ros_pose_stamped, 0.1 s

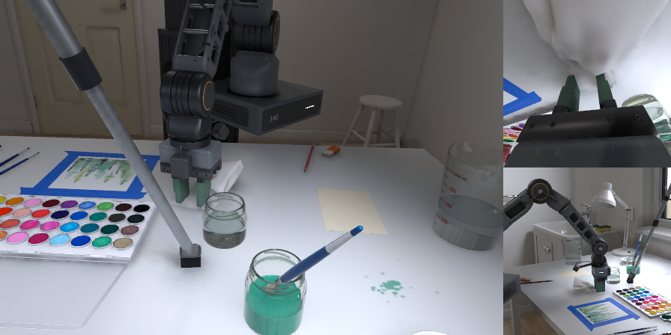R 298 -427 14, 3 1 -100, 90 43 3, 30. Camera 759 -800 358, -59 68 -43, 74 67 5
pose: {position: {x: 0.2981, y: -0.4266, z: 0.0142}, orientation: {x: 0.532, y: 0.846, z: 0.010, w: 0.009}}
gripper: {position: 0.0300}

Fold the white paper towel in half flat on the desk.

pose: {position: {x: 0.3028, y: -0.4238, z: 0.0121}, orientation: {x: 0.532, y: 0.846, z: 0.009, w: 0.007}}
gripper: {position: 0.0597}
